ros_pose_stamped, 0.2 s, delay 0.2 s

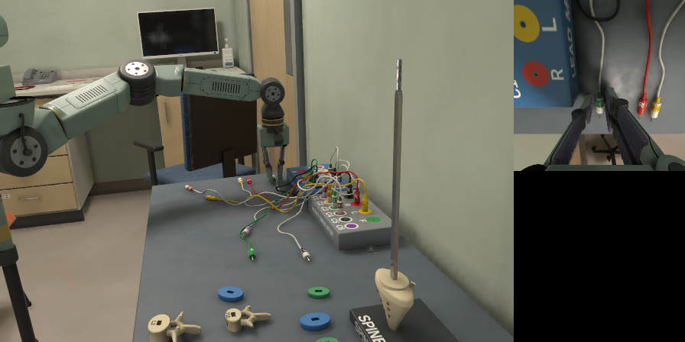R 846 249 786, 0 7 -100, -100 -1 0, 19. Base. Camera 608 -1082 1221, 13 94 -30, 99 -16 -6
pose: {position: {x: 0.8459, y: 0.2487, z: 0.7863}, orientation: {x: -0.709, y: 0.704, z: 0.026, w: 0.023}}
gripper: {position: 0.0190}
base: {forward: 0.0000, left: 0.0000, turn_left: 0.000}

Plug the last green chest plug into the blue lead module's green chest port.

pose: {position: {x: 0.8459, y: 0.2487, z: 0.7775}, orientation: {x: -0.710, y: 0.704, z: 0.025, w: 0.023}}
base: {forward: 0.0000, left: 0.0001, turn_left: 0.000}
